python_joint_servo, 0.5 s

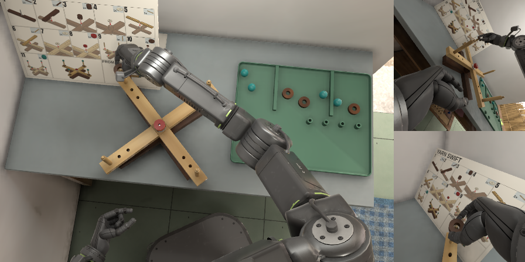R joints 41 8 -39 66 26 -51 46, 652 -14 170, 4 47 -88, 100 -9 -1, 17, tips 13 18 105, 13 58 105, 5 38 53, -9 36 48, -18 35 43. L joints -30 35 -19 101 132 -32 -13, 288 111 107, 1 -100 1, -91 0 41, 8, tips 12 -25 105, 13 -54 106, 6 -37 62, -8 -33 55, -18 -33 50. Torso joints 856. Base. Camera 186 -37 1130, 23 -10 -97, -40 -92 0
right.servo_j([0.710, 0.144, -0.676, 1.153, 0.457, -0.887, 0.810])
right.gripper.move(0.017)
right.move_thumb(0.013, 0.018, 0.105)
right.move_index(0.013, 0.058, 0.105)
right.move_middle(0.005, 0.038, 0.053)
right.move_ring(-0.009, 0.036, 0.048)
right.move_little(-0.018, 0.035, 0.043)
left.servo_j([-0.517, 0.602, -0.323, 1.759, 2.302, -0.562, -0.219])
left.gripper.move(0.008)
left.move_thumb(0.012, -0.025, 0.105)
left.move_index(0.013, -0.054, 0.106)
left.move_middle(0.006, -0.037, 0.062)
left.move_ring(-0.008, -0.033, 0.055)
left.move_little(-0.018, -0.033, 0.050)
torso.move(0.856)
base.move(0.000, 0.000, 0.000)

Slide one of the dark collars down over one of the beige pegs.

right.servo_j([0.698, 0.082, -0.692, 0.921, 0.453, -0.697, 0.746])
right.gripper.move(0.002)
right.move_thumb(0.014, 0.027, 0.103)
right.move_index(0.014, 0.049, 0.104)
right.move_middle(0.005, 0.038, 0.054)
right.move_little(-0.018, 0.034, 0.044)
left.move_index(0.012, -0.054, 0.106)
left.move_ring(-0.009, -0.033, 0.055)
